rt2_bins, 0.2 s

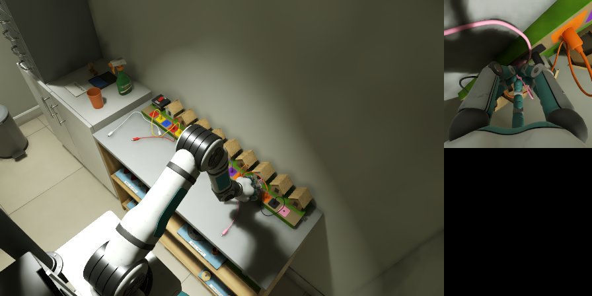R 703 12 51, 74 -14 -66, 65 -10 75, 14, tips 0 -12 145, 9 -2 144, 9 13 146, -9 14 147, -11 -3 144. Base. Camera 16 -319 1203, 51 39 -77, 66 -75 6

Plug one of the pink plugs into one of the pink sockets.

0 128 128 129 128 127 127 255 128 128 128 128 128 128 128 128 128 128 128 128 128 128 128 128 128 128
